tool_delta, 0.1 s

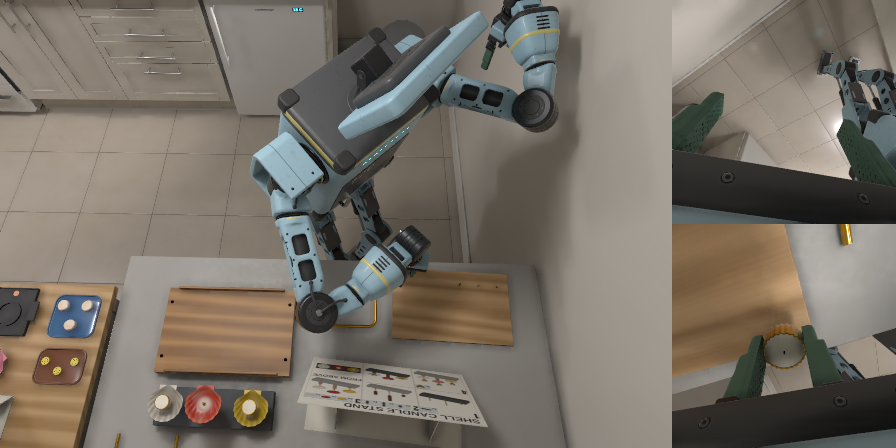R 178 1317 506, 0 100 0, -99 0 15, 35. L 455 1004 1061, -1 100 1, -73 0 -68, 110. Base. Camera 1378, -2 89 45, 100 2 0

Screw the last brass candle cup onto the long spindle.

R511511458500500491494 L500500500 B500500500
